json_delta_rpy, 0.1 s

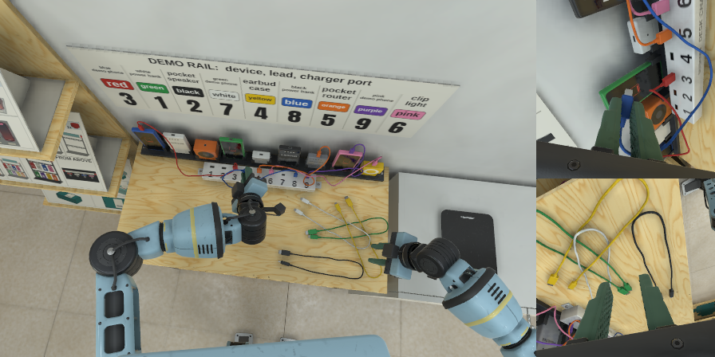R 461 -270 129, 8 42 -90, -98 18 0, 30. L 643 117 177, 80 20 -56, -58 47 -67, 11. Base. Camera 339 20 1123, 30 3 -95, 11 -99 0

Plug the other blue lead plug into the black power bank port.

{"left": {"position": {"x": 1.6, "y": -10.6, "z": 2.5}, "rotation": {"roll": 5.3, "pitch": 0.2, "yaw": -5.3}, "grip": 0.00}}
